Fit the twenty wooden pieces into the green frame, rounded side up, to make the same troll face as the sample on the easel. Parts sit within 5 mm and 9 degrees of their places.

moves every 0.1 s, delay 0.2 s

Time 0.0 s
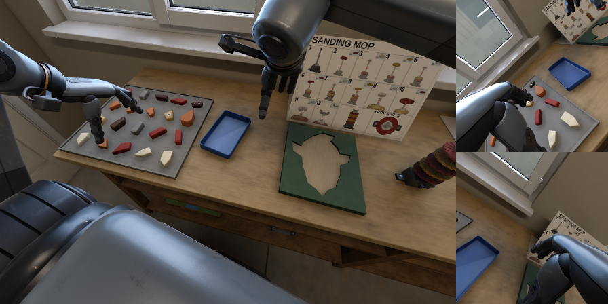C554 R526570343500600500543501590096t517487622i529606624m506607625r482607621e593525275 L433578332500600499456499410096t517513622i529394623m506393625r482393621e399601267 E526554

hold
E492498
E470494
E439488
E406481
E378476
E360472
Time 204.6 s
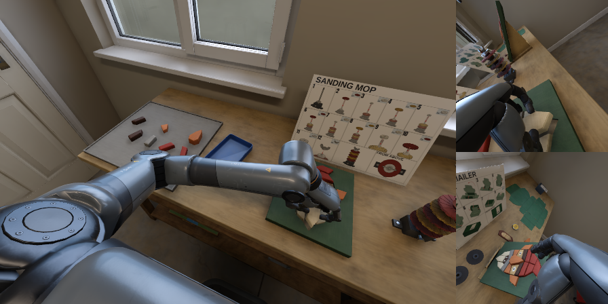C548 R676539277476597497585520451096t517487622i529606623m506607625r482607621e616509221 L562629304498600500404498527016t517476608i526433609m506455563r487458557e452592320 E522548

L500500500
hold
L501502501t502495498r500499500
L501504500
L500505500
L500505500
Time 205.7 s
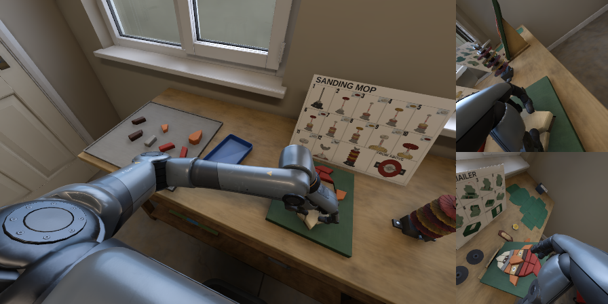C548 R676539277476597497585520451096t517487622i529606623m506607625r482607621e616509221 L562633304498600500404498529016t518476608i526433609m506455563r486457557e452593319 E522548

L500505500
L500503500
hold
hold
L500501500t500497499i500503499
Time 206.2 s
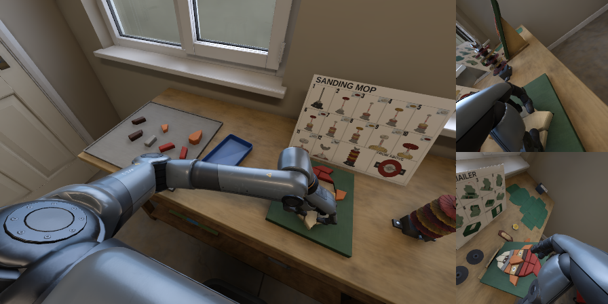C548 R676539277476597497585520451096t517487622i529606623m506607625r482607621e616509221 L562635304498600500404498529016t518476608i526433609m506455563r486457557e452594319 E522548

Lt500499500i500501500
Lt500501500i500499500
Lt500502500i500498500
Lt500503500i500497500
Lt500504500i500496500
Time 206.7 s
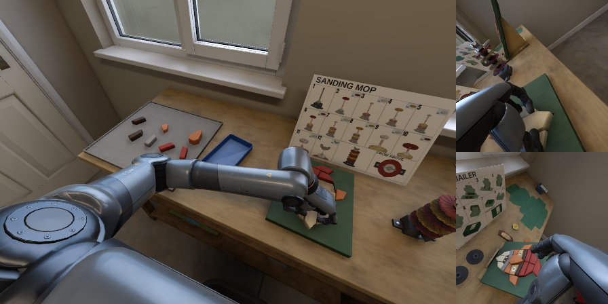C548 R676539277476597497585520451096t517487622i529606623m506607625r482607621e616509221 L562635304498600500404498529016t518477608i526433609m506455563r486457557e452594319 E522548

Lt500509500i501490500m500501504r500501503
R500495500e500495500 L499496500t500512503i501485502m500500506r500501505e500498498
R500487500e500487500 L500489500t499512504i501486503m500500506r500501505e500490498
R499481500e500481500 L500481499t499505502i500493502m500500506r500501505e500482499
R499480499e500480499 L500480499t500499500i500501501m500501505r500501505e500480500
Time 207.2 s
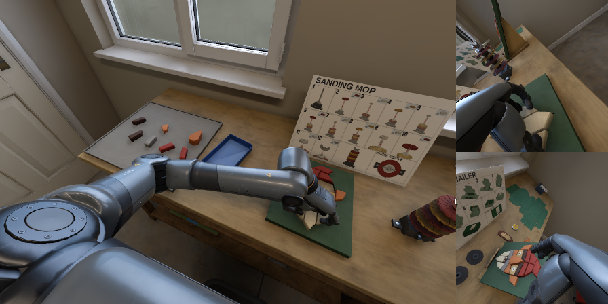C548 R676539277475597497585520451096t517487622i529606623m506607625r482607621e616509221 L562635304498600500404498529036t518489610i527418611m506455568r487458561e452595318 E522548

R500484499e500483499 L500484500t500496499i500504500m500501505r500501504e500483500
R500492500 L500491500r500501503e500491500
hold
hold
hold
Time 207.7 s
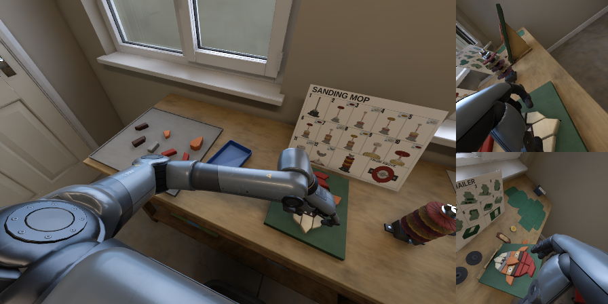C548 R676540277476597497585520451096t517487622i529606623m506607625r482607621e616509220 L562635304498600500404498529033t517487610i527420611m506456575r487460567e452595318 E522548

hold
L498499502500499500500
L496498505500497500500
L488495513500492500500
L480493521500486500500
L472493529500480500500
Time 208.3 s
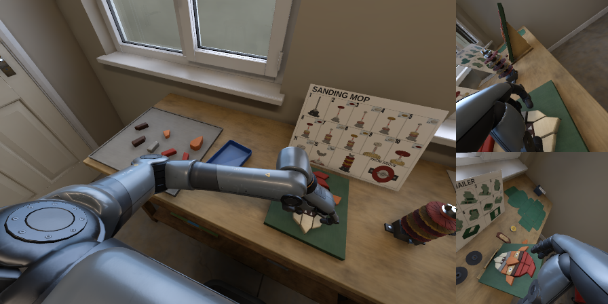C548 R676539277475597497585520451096t517487622i529606623m506607625r482607621e616509220 L561634306498600500403498525033t517487610i527420611m506456575r487460567e449595318 E522548

R499499500 L467495534500477500500
L465497536500475500500
L465499535500475500500
L465500534500475500500
L465500533501474501500
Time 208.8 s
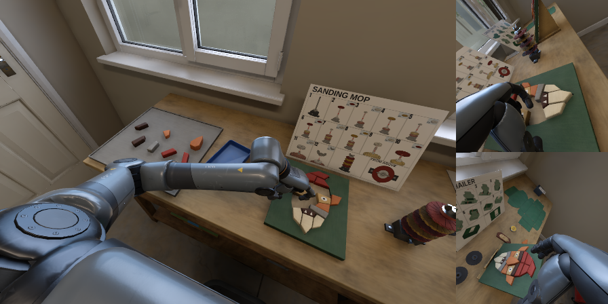C548 R676539277475597497585520451096t517487622i529606623m506607625r482607621e616509221 L545631323499600499401498485033t517487610i527420611m506456575r487460567e431596314 E522548

L464500532501474501500
L464500531500475500500
L463500531500475500500
L463500531500474501500
L462500530500474501500
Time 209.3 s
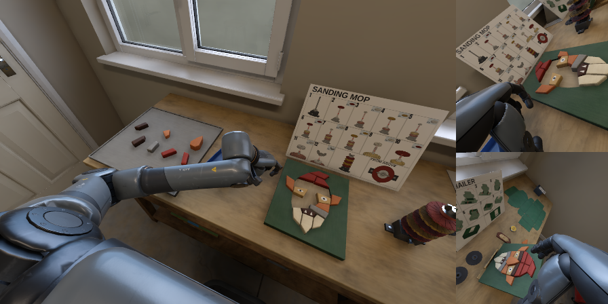C548 R676539277475597497585520451096t517487622i529606623m506607625r482607621e616509221 L525631341499600499420499441033t517487610i527420611m506456575r487460567e418596306 E522548

L462500529501475501500
L462500529501475501500
L461500529500474500500e490498493
L460501529500474500500e491497494
L459501529500475501500
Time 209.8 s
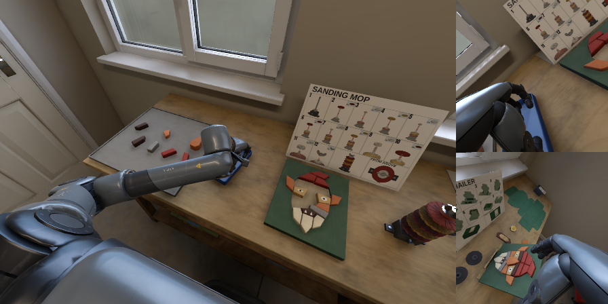C548 R676539277475597497585520451096t517487622i529606623m506607625r482607621e616509221 L505631357499600499457499410033t517487610i527420611m506456575r487460567e411596301 E522548

L458500528500475501500
L457500529500475500500
L456500529500476500500
L455500529500476501500e497497501
L453500529500477501500e497495503
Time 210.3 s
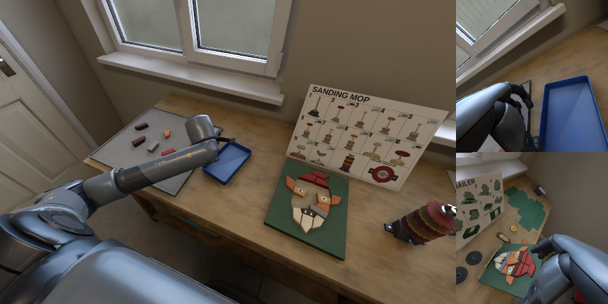C548 R676540277476597497585520451096t517487622i529606623m506607625r482607621e616509221 L482631373500600498504498400033t517487610i527420611m506456575r487460567e408596298 E522548

L452500530501478501500e498496503
L450499531501479501500e499495504
L449499531500481501500
L448500531500484500500
L448502531500486500500
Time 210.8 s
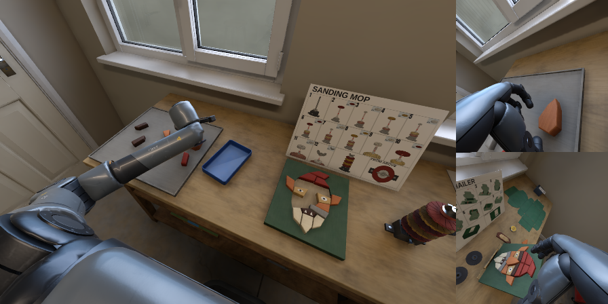C548 R676539277476597497585520451096t517487622i529606623m506607625r482607621e616509221 L456631390499600498544499410032t517487610i527420611m506456575r487460567e407593300 E522548

L450505530501490501500
L454509528501494501500e499491507
L465515521501496500500
L477518514
L489516507
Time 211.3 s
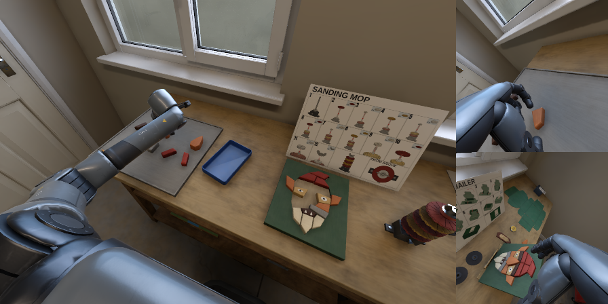C548 R676539277476597497585520451096t517487622i529606623m506607625r482607621e616509220 L429634406499600498562499421032t517487610i527420611m506456575r487460567e408590304 E522548

L497509502
hold
L501501500
hold
hold
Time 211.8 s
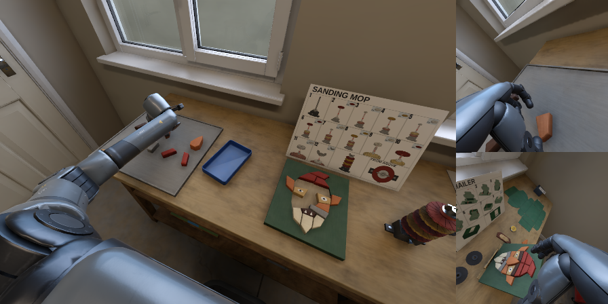C548 R676539277476597497585520451096t517487622i529606623m506607625r482607621e616509221 L425640409499600499562500422032t517487610i527420611m506456575r487460567e409590304 E522548

L501511500t500497498i500503498
L501520500t500495498i500505498
L500519500
L500511500t500497499i500504499
L500506500500499500500t500495499i500506499
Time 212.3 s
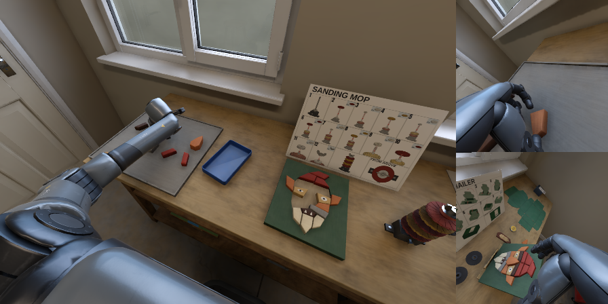C548 R676539277476597497585520451096t517487622i529606623m506607625r482607621e616509220 L425646409499600499562500421027t517483608i527424610m506456575r487460567e410592304 E522548

hold
Lt500501500i500501500
Lt500499499i500502499m500500499r500500499
Lt501496499i500504498m500500497r500500497
hold
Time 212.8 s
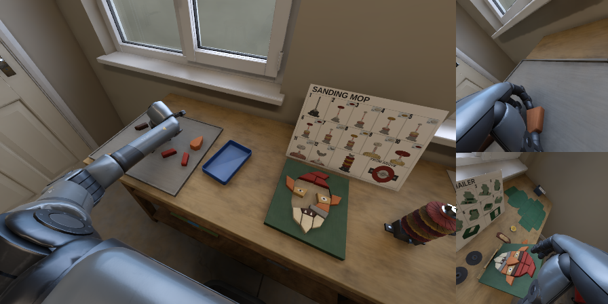C548 R676539277476597497585520451096t517487622i529606623m506607625r482607621e616509220 L425647409499600499563500422024t517482608i526427609m506456575r487460567e411593304 E522548

Lt501494500i500505499m500500497r500500497
Lm500500497r500500497
Li500506499m500500497r500500497
Lt501495499m500500497r500500497
Lm500500497r500500497
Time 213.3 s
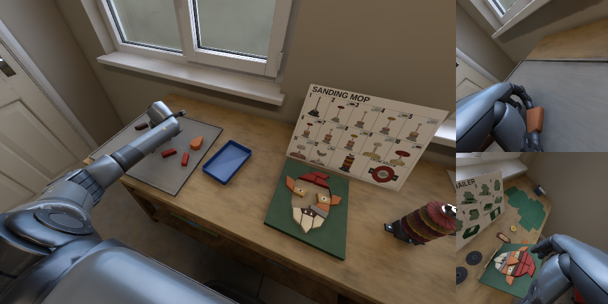C548 R676539277476597497585520451096t517487622i529606623m506607625r482607621e616509221 L425647409499600499563500422022t517480608i526428609m506456570r487460562e411593304 E522548

hold
Lm500500497r500499497
hold
hold
L500497499m500499498r500499499
L500492499
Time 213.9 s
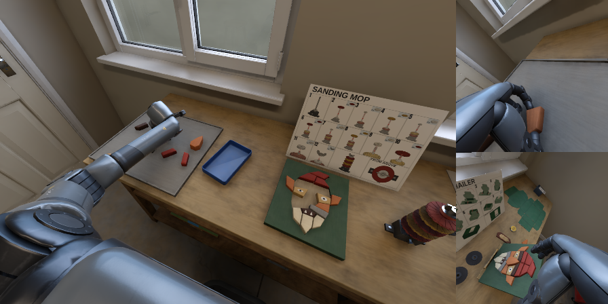C548 R676539277476597497585520451096t517487622i529606623m506607625r482607621e616509221 L425647409499600499563500422022t517481608i526428609m506456565r487459557e411593304 E522548

L500480500500501500500i500505499r500498499
L502470499500503500500
L508469495500510500500t501496499
L514474491500516500500e482488492
L520482488500522500500
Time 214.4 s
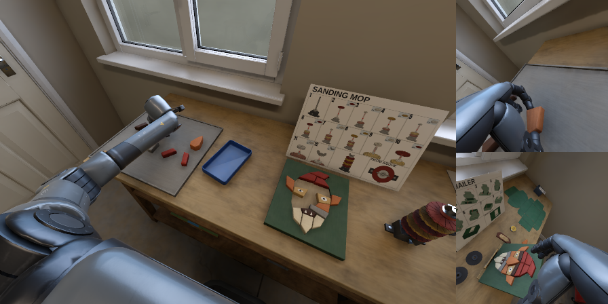C548 R676539277476597497585520451096t517487622i529606623m506607625r482607621e616509220 L426638408499600499559500420023t517480608i526428609m506455564r486457556e407590303 E522548

L524489485500527500500t500496499r500501501
L525494484500529500500
L526497484500530500500
L526499485500530500500
L526499485500529500500
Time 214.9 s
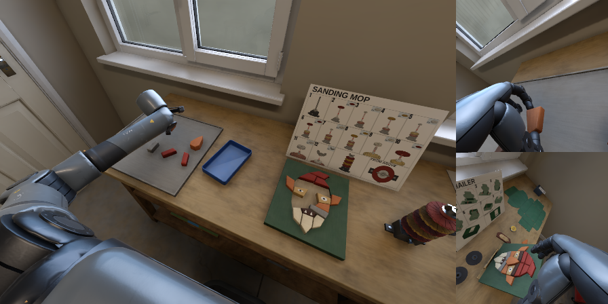C548 R676539277475597497585520451096t517487622i529606623m506607625r482607621e616509221 L438631401498600499517500401023t517480608i526428609m506455564r486458557e398585297 E522548

L526499484500529500500
L525500484500530500500
L525500484500530499500
L526500484499529499500
L526500484499529500500
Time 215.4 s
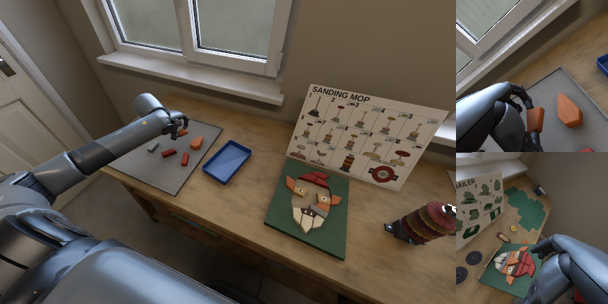C548 R676539277476597497585520451096t517487622i529606623m506607625r482607621e616509221 L452631392498600500462499407022t517480608i526428609m506455564r486458557e394580294 E522548

L526500485500529500500
L526499485500529500500
L526500484500530500500
L525500484499530500500
L525500485499529500500
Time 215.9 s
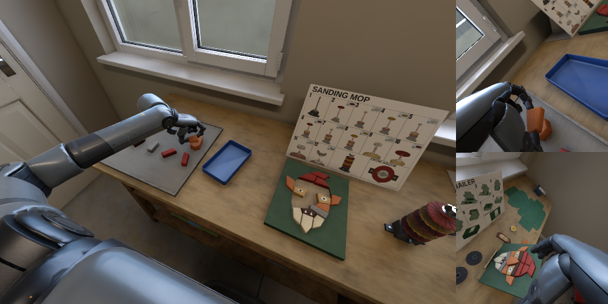C548 R676539277476597497585520451096t517487622i529606623m506607625r482607621e616509221 L466630383498600500419499441022t517480608i526428609m506455564r486458557e395577298 E522548

L526500485499529500500
L526500484500529500500
L526499484500529500500
L525499484499529500500
L526500484499529500500
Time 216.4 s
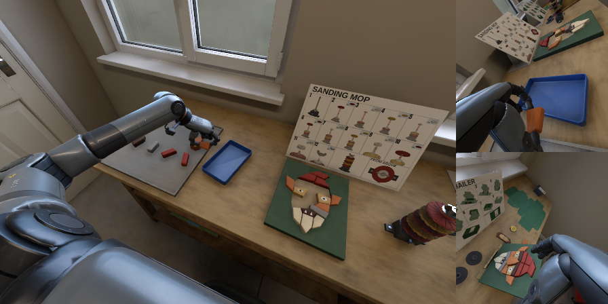C548 R676539277476597497585520451096t517487622i529606623m506607625r482607621e616509220 L480631374498600501400499493022t517480608i526428609m506455564r486458557e403579306 E522548

L526500484500529501500
L526500484500529501500
L526500484500529500500
L525500484500529500500
L525500484499529501500
